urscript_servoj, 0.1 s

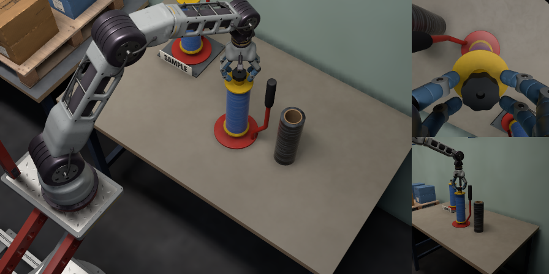R joints 23 31 82 0 66 -147, 847 -238 1073, 1 0 -100, -56 83 0, 48, tips 19 -32 146, 18 32 146, -18 32 146, -18 -32 146. Torso joints 415. Camera -79 -814 2403, 43 33 -84, 59 -81 -2
servoj([0.3983, 0.5437, 1.4355, 0.0022, 1.1574, -2.5700])
rq_move(158)
set_thumb([0.019, -0.032, 0.146])
set_index([0.018, 0.032, 0.146])
set_middle([-0.018, 0.032, 0.146])
set_ring([-0.018, -0.032, 0.146])
set_torso([0.415])

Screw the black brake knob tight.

servoj([0.3984, 0.5436, 1.4356, 0.0023, 1.1575, -2.5625])
rq_move(171)
set_thumb([0.019, -0.028, 0.146])
set_index([0.018, 0.027, 0.146])
set_middle([-0.018, 0.027, 0.146])
set_ring([-0.018, -0.027, 0.146])
